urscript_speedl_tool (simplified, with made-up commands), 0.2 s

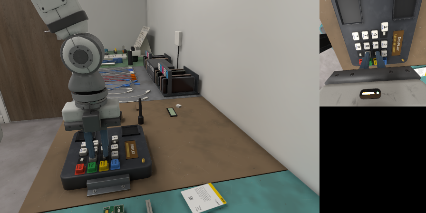R -143 283 388, 0 100 0, 98 0 21, 19. Base. Camera 339, 0 40 92, 100 0 0

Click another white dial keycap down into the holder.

speedl(in_tool([0.000, -0.003, -0.064, 0.00, 0.00, 0.00]), a=5)
rq_move(211)
set_base([0.000, 0.000, 0.00])
